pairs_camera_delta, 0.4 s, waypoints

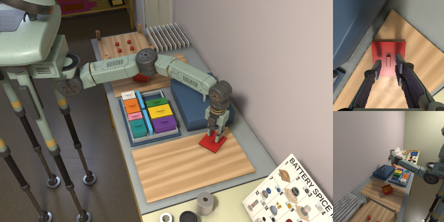R 208 101 1349, 1 71 70, 80 42 -43, 33. Base. Camera 1082, -1 -71 -70

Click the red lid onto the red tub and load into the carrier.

position x=+0 y=+15 z=+14 rotation rx=+0.0 ry=+0.0 rz=+0.4 grip=-33 | base forward=+0 left=+0 turn_left=+0.0
